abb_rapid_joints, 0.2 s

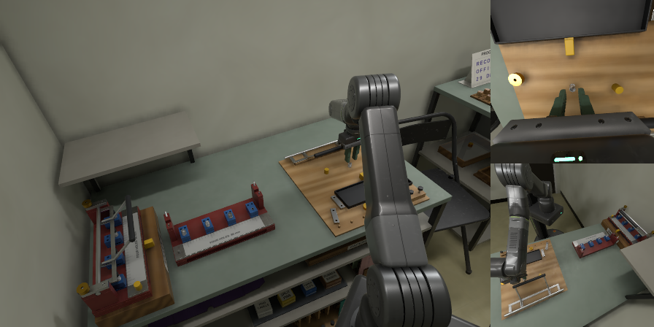R joints 59 63 53 0 64 -23, 342 -605 54, 0 0 -100, 59 81 0, 23. Torso joints 485. Base. Camera 107 386 851, 47 -62 -63, -84 -54 -10
MoveAbsJ [59.4,63.3,52.9,0.2,63.7,-23.4], vmax, fine, tool0;
g_MoveTo 23.1;
Set_torso [485.3];
Set_base [0.0,0.0,0.0];

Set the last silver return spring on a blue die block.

MoveAbsJ [59.4,64.1,53.0,0.2,62.8,-23.4], vmax, fine, tool0;
Set_base [0.0,0.2,0.0];
